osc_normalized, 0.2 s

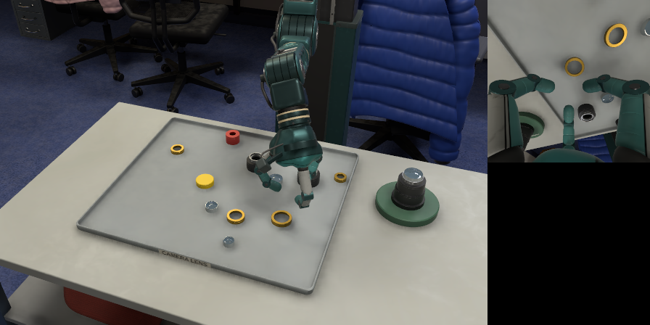R 583 118 74, -1 0 -100, -81 -59 0, 48, tips 0 -32 136, 28 16 137, -28 16 136. Base. Camera 1368 308 755, -75 -28 -60, -34 94 -1

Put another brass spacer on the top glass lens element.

[0.042, -0.072, -0.107, -0.002, -0.002, -0.028, 0.36, 0.000, 0.000, 0.000, 0.000, 0.000, 0.000, 0.000, 0.000, 0.000, 0.000, 0.000, 0.000]
